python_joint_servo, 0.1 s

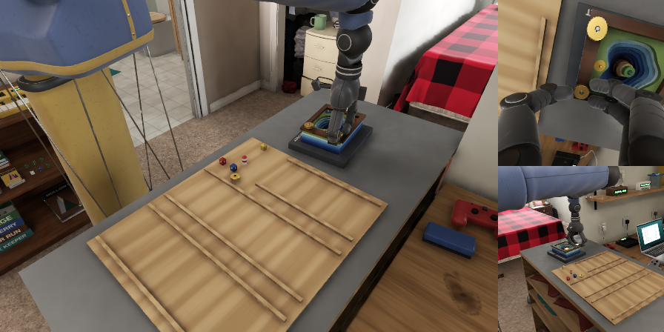R joints 91 12 -106 78 -74 4 69, 847 37 937, 0 1 -100, 5 100 1, 24, tips 0 -24 158, 15 23 160, -15 23 160. Torso joints 806. Camera 953 -728 1438, -35 69 -63, 91 42 -4
arm.servo_j([1.586, 0.210, -1.853, 1.358, -1.296, 0.070, 1.205])
arm.gripper.move(0.024)
arm.move_thumb(0.000, -0.024, 0.158)
arm.move_index(0.015, 0.023, 0.160)
arm.move_middle(-0.015, 0.023, 0.160)
torso.move(0.806)

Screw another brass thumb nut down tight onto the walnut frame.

arm.servo_j([1.623, 0.197, -1.922, 1.369, -1.242, 0.108, 0.813])
arm.move_thumb(0.000, -0.025, 0.158)
arm.move_index(0.015, 0.022, 0.160)
arm.move_middle(-0.015, 0.024, 0.160)
torso.move(0.809)
